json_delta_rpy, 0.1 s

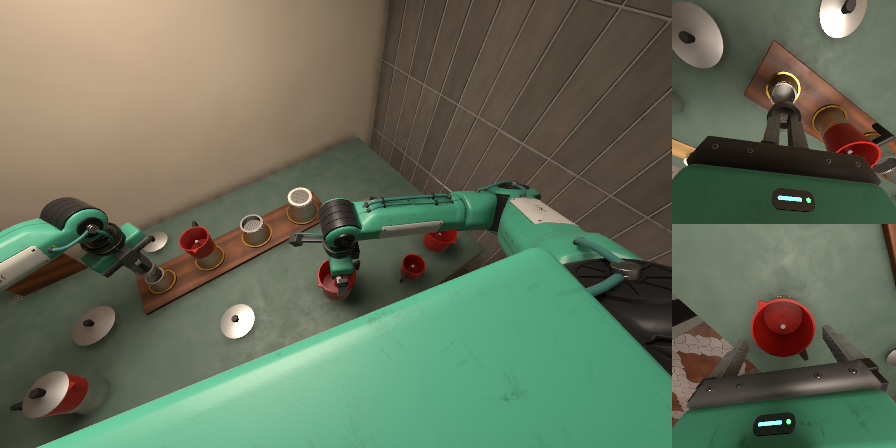R 380 -131 114, 0 0 -100, 97 -23 0, 110. L 558 325 120, 0 -1 -100, 61 -80 1, 11. Base. Camera 123 -25 718, 53 -21 -82, -36 -93 0

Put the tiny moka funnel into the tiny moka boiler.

{"right": {"position": {"x": -0.6, "y": 1.3, "z": -5.0}}, "left": {"position": {"x": 2.4, "y": 3.3, "z": -6.0}, "grip": 0.12}}
